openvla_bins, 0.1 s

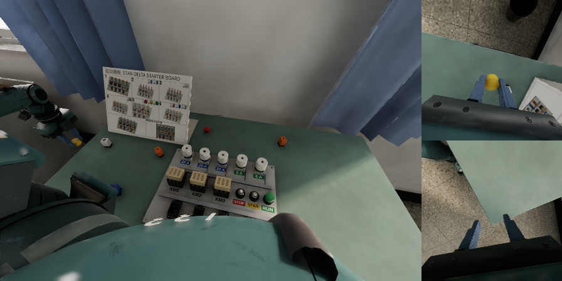R 521 276 261, -1 68 73, 42 -66 62, 50. L -549 2 628, 1 67 74, 21 -73 65, 28. Base. Head 25 47. Camera 549, 0 -68 -73

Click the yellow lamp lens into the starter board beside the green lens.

128 128 128 128 128 128 116 146 130 122 128 128 128 2 128 128 128 128 128
